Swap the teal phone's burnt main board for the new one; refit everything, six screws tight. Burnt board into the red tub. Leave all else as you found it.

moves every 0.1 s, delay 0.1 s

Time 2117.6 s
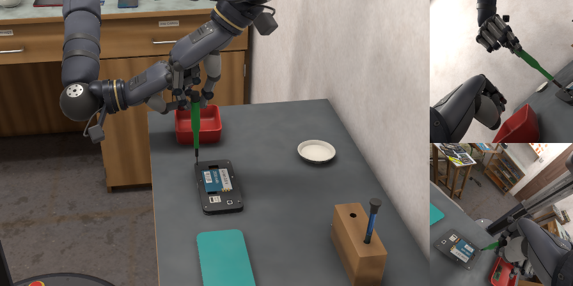C534 R495617456500600505403501476001t516536624i516561625m507545563r490543556l478542551e482541401 L495632485585549519449586506000t521456581i517452624m506456574r490460566l477462560e432596550

R500501500
hold
hold
R500500500
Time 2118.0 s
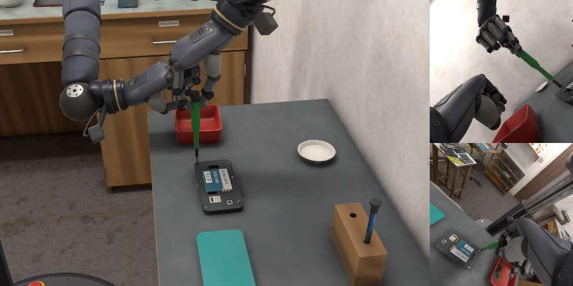C534 R495617456500600505403501476001t516536624i516561625m507545563r490543556l478542551e482541402 L495632485585549519449586506000t521456581i517452624m506456574r490460566l477462560e432596550

R500499500
hold
R500499501
hold
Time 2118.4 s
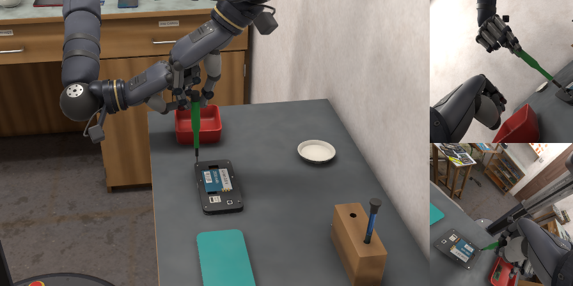C534 R495617456500600505403501476001t516536624i516561625m507545563r490543556l478542551e482541402 L495632485585549519449586506000t521456581i517452624m506456574r490460566l477462560e432596550

hold
hold
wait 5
R500500499
hold
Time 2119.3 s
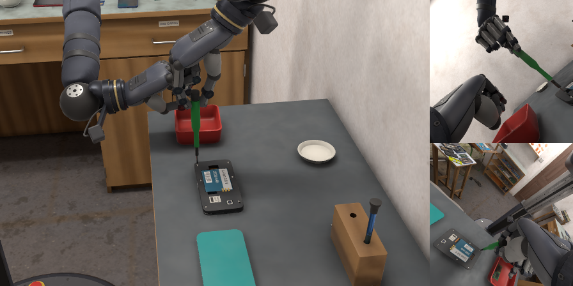C534 R495617457500600505403501476001t516536624i516561625m507545563r490543556l478542551e482541402 L495632485585549519449586506000t521456581i517452624m506456574r490460566l477462560e432596550

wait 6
R500500499
hold
hold
hold
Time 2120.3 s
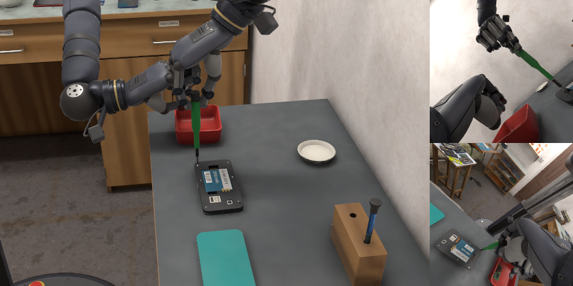C534 R495617456500600505403501476001t516536624i516561625m507545563r490543556l478542551e482541401 L495632485585549519449586506000t521456581i517452624m506456574r490460566l477462560e432596550

R500501500
hold
R500501501
hold
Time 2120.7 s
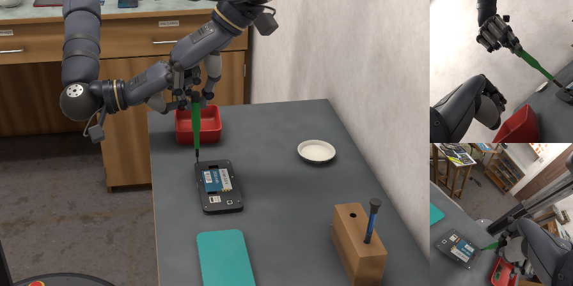C534 R495617456500600505403501476001t516536624i516561625m507545563r490543556l478542551e482541402 L495632485585549519449586506000t521456581i517452624m506456574r490460566l477462560e432596550

hold
hold
R500499500
R500498500
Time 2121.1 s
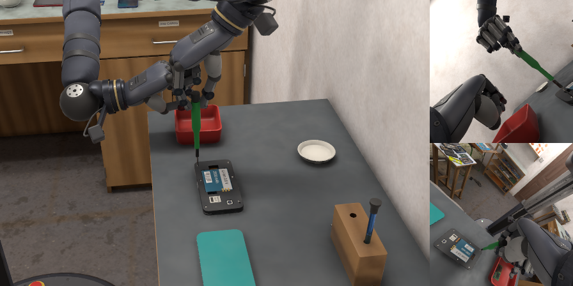C534 R495617456500600505403501476001t516536624i516561625m507545563r490543556l478542551e482541402 L495632485585549519449586506000t521456581i517452624m506456574r490460566l477462560e432596550

hold
R499499501
hold
hold
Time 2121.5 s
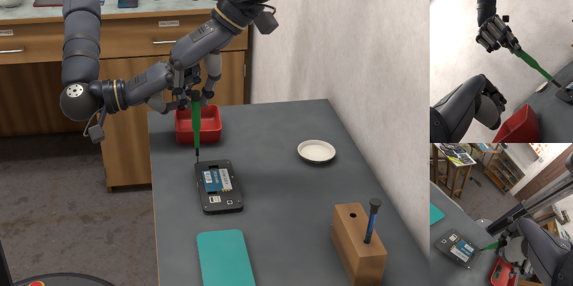C534 R495617456500600505403501476001t516536624i516561625m507545563r490543556l478542551e482541402 L495632485585549519449586506000t521456581i517452624m506456574r490460566l477462560e432596550

hold
R500501500
R500502500
R500502500
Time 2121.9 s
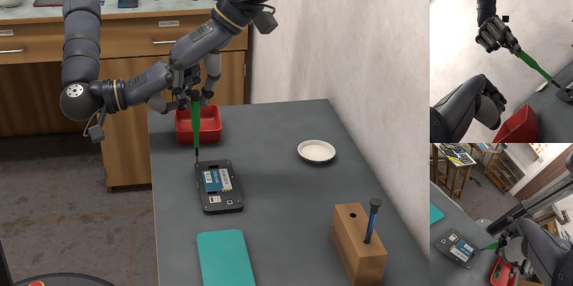C534 R495617457500600505403501476001t516536624i516561625m507545563r490543556l478542551e482541402 L495632485585549519449586506000t521456581i517452624m506456574r490460566l477462560e432596550

hold
hold
R500500500
R500499500
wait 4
R500499499t502520492i502484494
hold
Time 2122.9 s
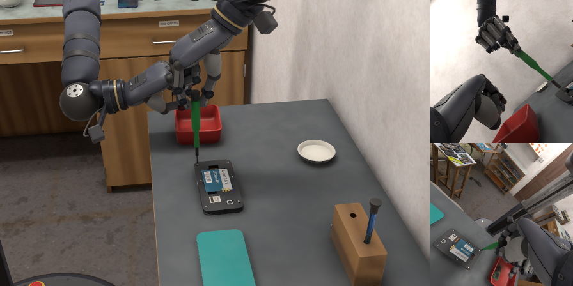C534 R495617457500600505403501476001t516536624i516561625m507545563r490543556l478542551e482541402 L495632485585549519449586506000t521456581i517452624m506456574r490460566l477462560e432596550

hold
hold
hold
hold
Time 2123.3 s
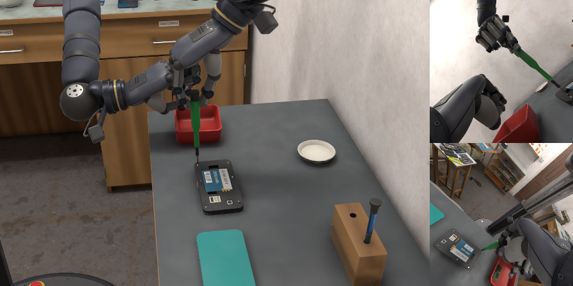C534 R495616456500600505403501476001t516537624i515561625m507545563r490543556l478542551e482541401 L495632485585549519449586506000t521456581i517452624m506456574r490460566l477462560e432596550

hold
R499501499
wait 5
Rt501519493i503483494
hold
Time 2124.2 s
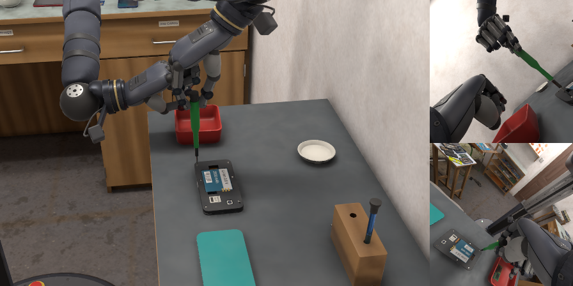C534 R495617456500600505403501476001t516537624i515561625m507545563r490543556l478542551e482541401 L495632485585549519449586506000t521456581i517452624m506456574r490460566l477462560e432596550

hold
R499500500
R499501500
hold
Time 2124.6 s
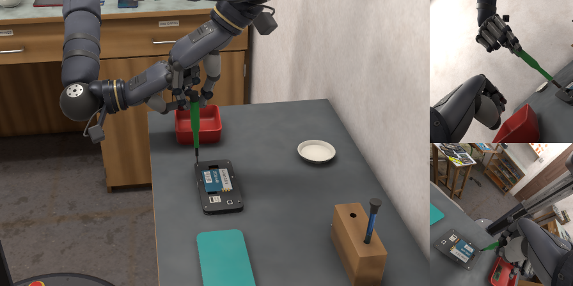C534 R495617456500600505403501476001t515537624i516561625m507545563r490543556l478542551e482541401 L495632485585549519449586506000t521456581i517452624m506456574r490460566l477462560e432596550

R500501500
hold
hold
R500500500
R500499500
hold
R499499500
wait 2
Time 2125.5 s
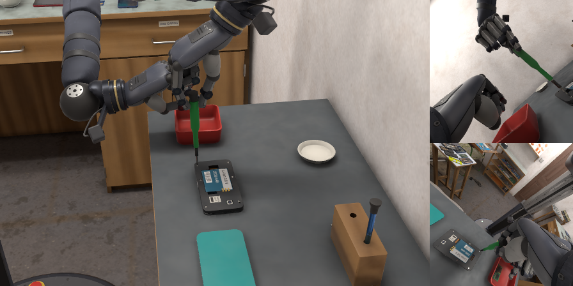C534 R495617456500600505403501476001t515537624i516561625m507545563r490543556l478542551e482541401 L495632485585549519449586506000t521456581i517452624m506456574r490460566l477462560e432596550

hold
hold
R501500500
hold
R500500500
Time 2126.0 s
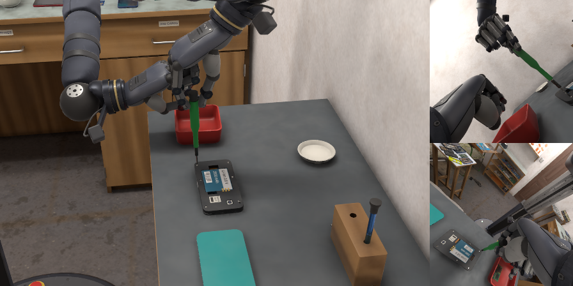C534 R495617456500600505403501476001t515537624i516561625m507545563r490543556l478542551e482541401 L495632485585549519449586506000t521456581i517452624m506456574r490460566l477462560e432596550

hold
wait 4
R500500499
hold
hold
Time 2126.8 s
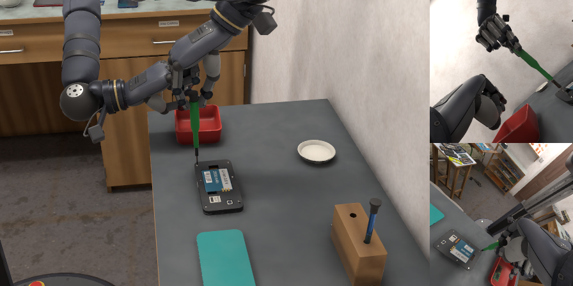C534 R495617456500600505403501476001t515537624i516561625m507545563r490543556l478542551e482541401 L495632485585549519449586506000t521456581i517452624m506456574r490460566l477462560e432596550

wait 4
R501499501499500501500
R502499502498500502500
hold
hold
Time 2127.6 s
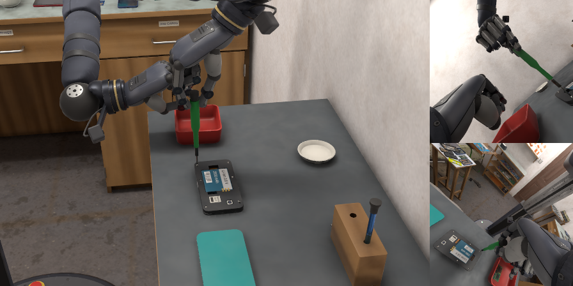C534 R495616456498600503403499476001t515537624i516561625m507545563r490543556l478542551e482541402 L495632485585549519449586506000t521456581i517452624m506456574r490460566l477462560e432596550

R500500500
R500500500
hold
hold
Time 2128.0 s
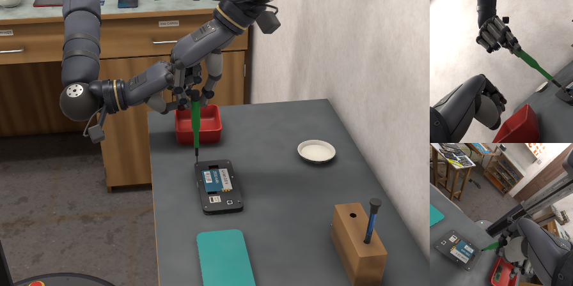C534 R495617456498600503403499476001t515537624i516561625m507545563r490543556l478542551e482541403 L495632485585549519449586506000t521456581i517452624m506456574r490460566l477462560e432596550

R500500501
hold
hold
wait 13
R500502501
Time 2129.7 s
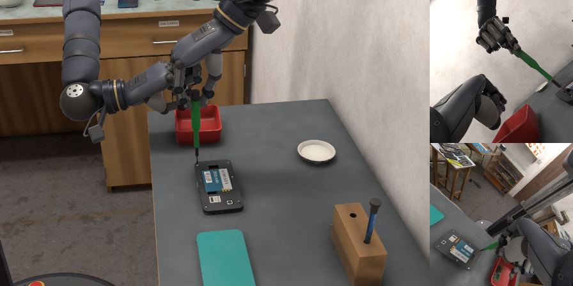C534 R495617457498600503403499476001t515537624i516561625m507545563r490543556l478542551e482541403 L495632485585549519449586506000t521456581i517452624m506456574r490460566l477462560e432596550

R500503501
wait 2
R500503499
hold
R500504499
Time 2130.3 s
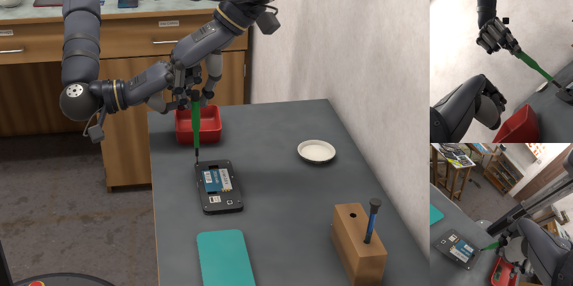C534 R495617457498600503403499476001t515537624i516561625m507545563r490543556l478542551e482542403 L495632485585549519449586506000t521456581i517452624m506456574r490460566l477462560e432596550

R500504500500501500500
R500504500500506500500
R501504499500514500500e499501493
R501504498500522500500
R501504498500528500500
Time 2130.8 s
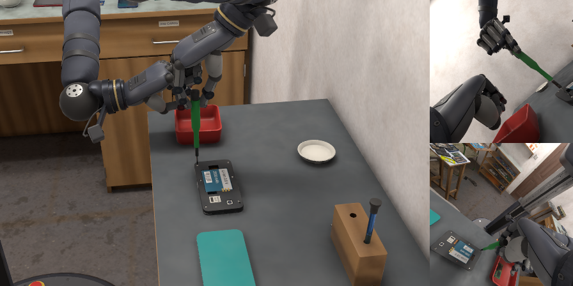C534 R496617457499600503401499490001t514537624i516562625m507545563r490543556l478542551e482542400 L495632485585549519449586506000t521456581i517452624m506456574r490460566l477462560e432596550

R500504497500531500500
R500504497500532500500
R500504498500533500500t505518493e489503472
R500504499500532500500e489501473
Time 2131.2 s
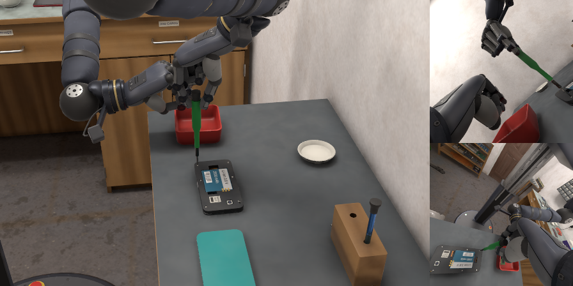C534 R496617456500600504406499534001t514537624i516562625m507545563r490543556l478542551e477544389 L495632485585549519449586506000t521456581i517452624m506456574r490460566l477462560e432596550

R500504498501526500500
R500504498501518500500
R500504499500510500500
hold
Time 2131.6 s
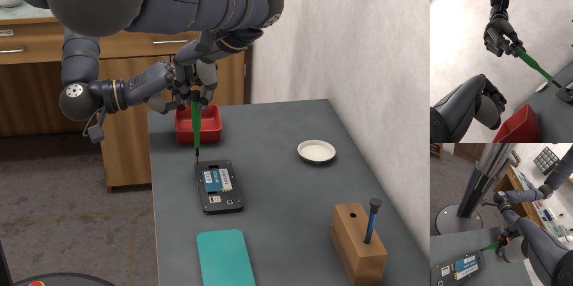C534 R496617456501600504421499562001t516537624i516562625m507545563r490543556l478542551e474544382 L495632485585549519449586506000t521456581i517452624m506456574r490460566l477462560e432596550

hold
R500504499
R500504499500501500500t501518493
R500504498500507500500
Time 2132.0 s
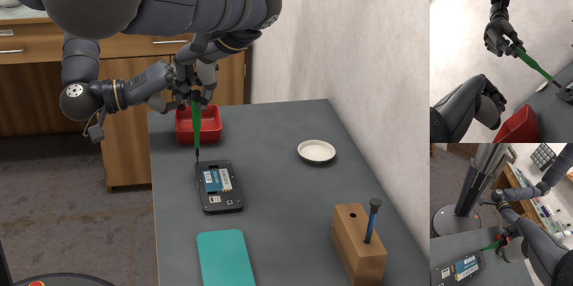C534 R496617456502600504423499564001t517537624i516562625m507545563r490543556l478542551e474544382 L495632485585549519449586506000t521456581i517452624m506456574r490460566l477462560e432596550

R499504498500514501500
R499504498500522501500
R499504498499528500500e487497478
R499504497499531500500e486495477
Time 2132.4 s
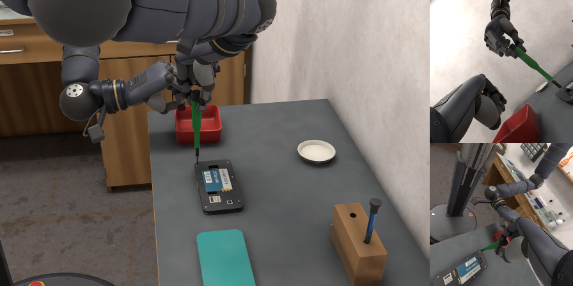C534 R496617456502600504441498581001t516537624i516562625m507545563r490543556l478542551e470544375 L495632485585549519449586506000t521456581i517452624m506456574r490460566l477462560e432596550

R499504498500532500500e486495478
R499504498500532500500e487494480
R499504498500531500500e489493483
R499504499500526500500e493494489
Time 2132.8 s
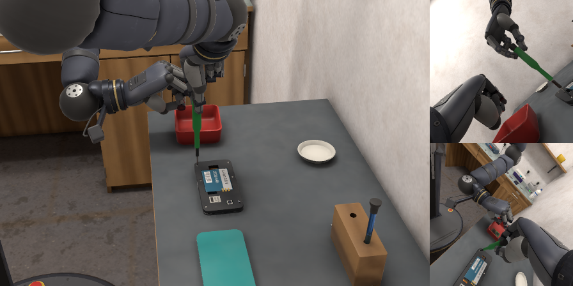C534 R496617455503600502484499599001t516537624i516562625m507545563r490543556l478542551e464540367 L495632485585549519449586506000t521456581i517452624m506456574r490460566l477462560e432596550

R499504499500518500500e495497493
R499504499500510500500e498498497
hold
hold
